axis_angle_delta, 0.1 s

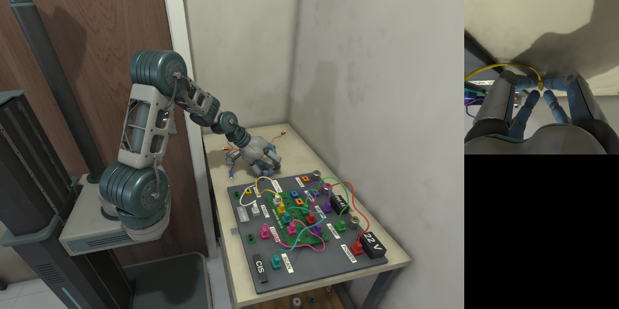R 563 70 24, 66 -6 -75, 59 66 47, 20, tips 0 -21 155, 18 0 154, 0 18 155, -18 0 155. Base. Camera 295 -598 562, 14 82 -56, 98 -20 -5

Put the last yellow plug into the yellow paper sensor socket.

position: 0.1 0.0 0.3; gripper: 1.7; thumb: 0.0 0.1 0.1; index: -0.2 0.1 -0.1; middle: 0.0 -0.2 -0.1; ring: 0.2 0.0 -0.1
base: 0.0 0.0 0.0
